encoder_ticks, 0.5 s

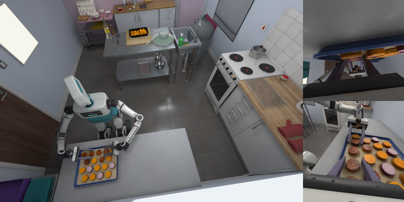R joints 46 33 -33 94 98 -80 -51, 490 -46 825, -1 84 -54, 100 1 0, 64. L joints 61 52 -64 92 131 -60 110, 488 87 825, 0 -90 -44, 100 0 0, 64. Torso joints 199. Base. Camera 832 592 2138, -55 3 -83, 14 99 -5
2566,2424,1671,3116,3160,1142,1471,64,2737,2645,1321,3095,3535,1366,3294,64,199,0,0,2048

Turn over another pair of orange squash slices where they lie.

2674,2343,1648,2972,3147,1111,1453,64,2781,2702,1347,3083,3541,1270,3316,64,199,0,0,2048
